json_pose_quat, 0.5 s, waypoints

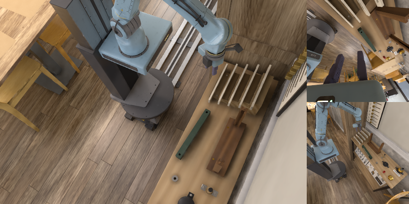R 539 -95 1133, 10 -20 -98, 85 -49 18, 35. Base. Camera 682 -569 2021, -30 27 -91, 87 48 -15
{"arm": {"position": [0.539, -0.095, 1.133], "rotation": [0.111, 0.864, 0.492, -0.006], "gripper": 0.035}, "base": [0.000, 0.000, 0.000]}

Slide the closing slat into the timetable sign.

{"arm": {"position": [0.586, -0.047, 1.036], "rotation": [0.139, 0.702, 0.695, -0.074], "gripper": 0.020}}
